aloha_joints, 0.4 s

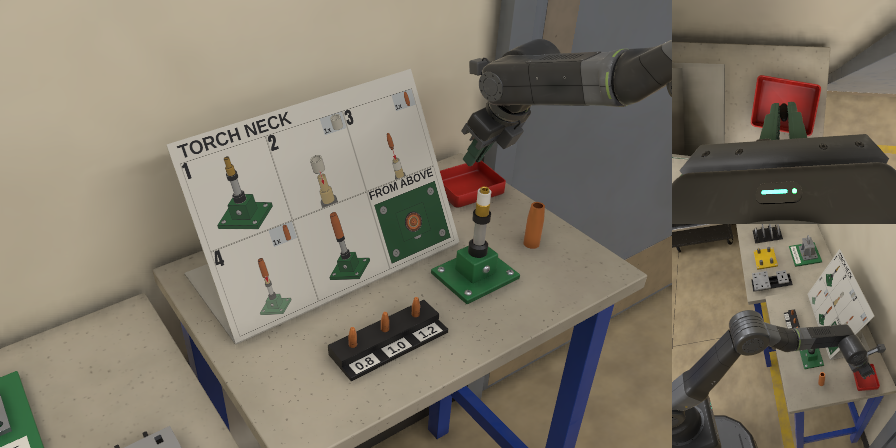R joints 3 58 51 0 45 0, 815 -102 897, 42 -2 -91, -6 -100 -1, 10. Torso joints 421. Camera 157 820 1574, 60 -53 -60, -68 -73 -3
[0.050, 1.020, 0.894, 0.005, 0.787, 0.006, 0.10, 0.421]

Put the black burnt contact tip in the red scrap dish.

[0.051, 1.038, 0.884, 0.006, 0.779, 0.002, 0.00, 0.421]
